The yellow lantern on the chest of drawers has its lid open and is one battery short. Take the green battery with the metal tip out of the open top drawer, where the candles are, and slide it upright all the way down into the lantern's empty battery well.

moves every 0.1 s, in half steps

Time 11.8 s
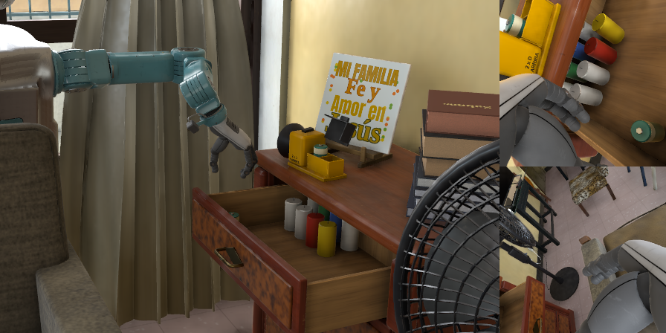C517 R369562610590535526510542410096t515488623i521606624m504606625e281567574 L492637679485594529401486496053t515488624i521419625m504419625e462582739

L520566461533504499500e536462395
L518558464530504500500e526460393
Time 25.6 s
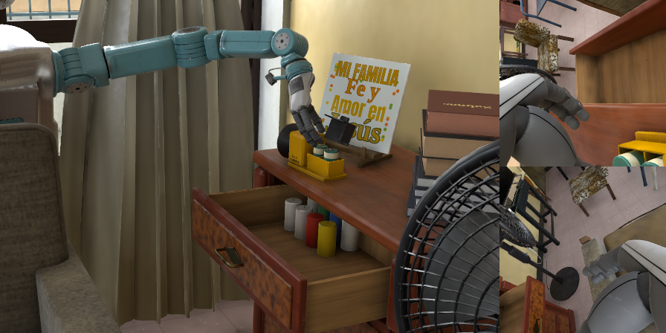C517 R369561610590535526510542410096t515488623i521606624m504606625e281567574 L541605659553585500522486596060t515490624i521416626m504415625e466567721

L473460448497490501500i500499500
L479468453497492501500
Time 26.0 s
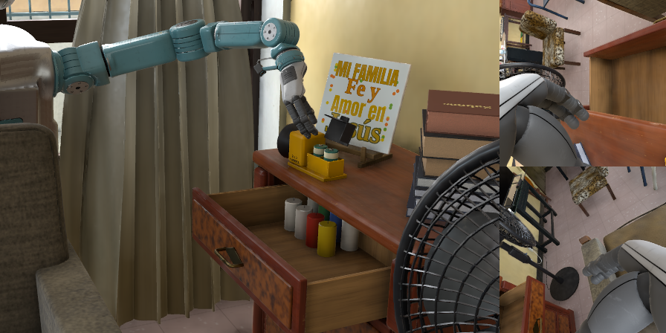C517 R369562610590535526510542410096t515488623i521606624m504606625e281567574 L537598649552585502516487598061t515491624i521415626m504415625e465562717

L496496494
hold
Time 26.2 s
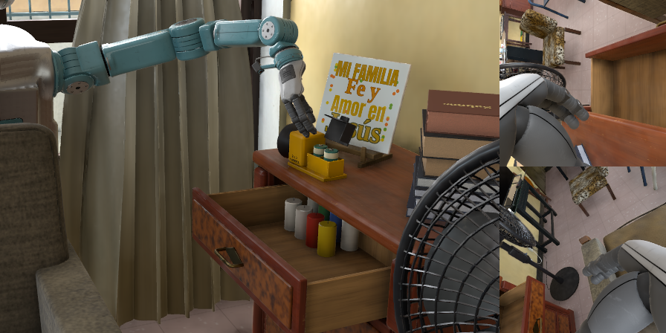C517 R369561610590535526510542410096t515488623i521606624m504606625e281567574 L536598649552586503516487598061t515491624i521415626m504415625e465562717

hold
hold
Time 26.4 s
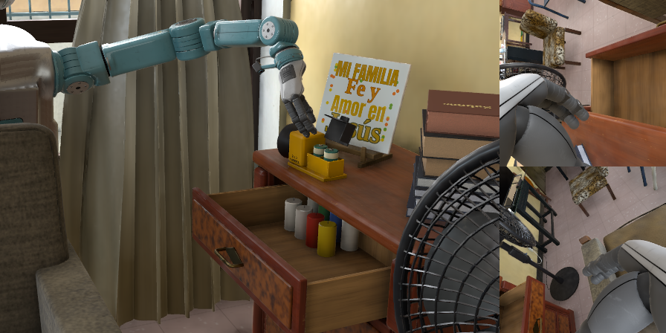C517 R369561610590535526510542410096t515488623i521606624m504606625e281567574 L536598649552586503516487598061t515491624i521415626m504415625e465562717

hold
hold
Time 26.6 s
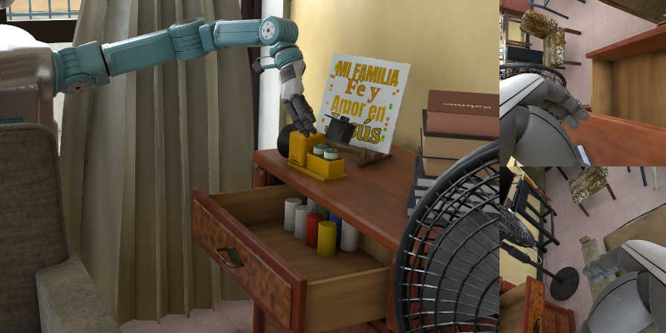C517 R369561610590535526510542410096t515488623i521606624m504606625e281567574 L536598649552586502516487598061t515491624i521415626m504415625e465562717

hold
hold
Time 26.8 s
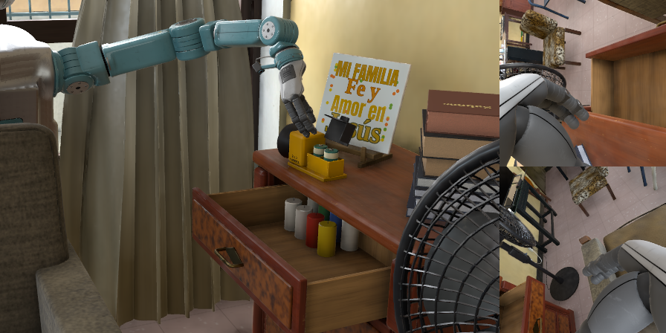C517 R369561610590535526510542410096t515488623i521606624m504606625e281567574 L536598649552586502516487598061t515491624i521415626m504415625e465562717

done
